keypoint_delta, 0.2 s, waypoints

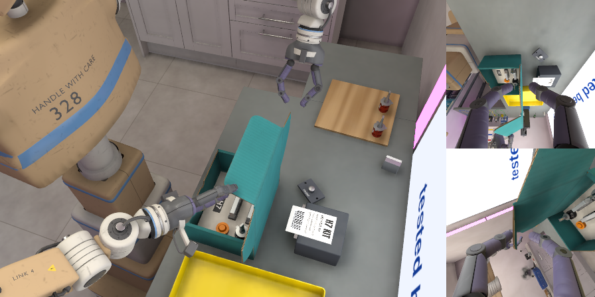R -44 695 402, 80 31 52, -45 88 17, 27, tips 0 -22 146, 0 22 146. L 131 725 685, -19 88 -43, 94 2 -35, 27, tips 0 22 146, 0 -22 146. Base. Camera 985, -6 80 60, 100 7 0

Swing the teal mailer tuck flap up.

R493475489499508500489512504t500498500i500500500 L500499499504502501496502504t500500500i500499500 B500500500
